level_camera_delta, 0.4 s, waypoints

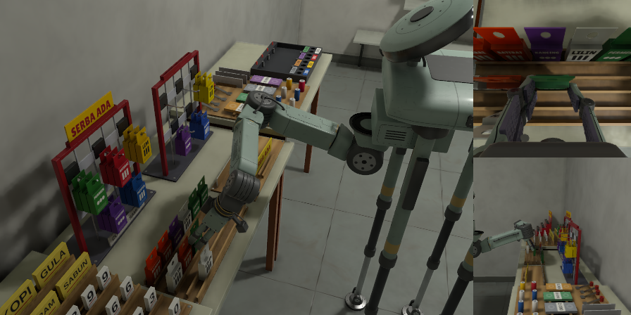R -104 894 854, -47 86 17, 35 0 94, 51. Base. Camera 1729, 0 59 81, 100 0 0

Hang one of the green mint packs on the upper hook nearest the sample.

R500471502500500500497 B500500500
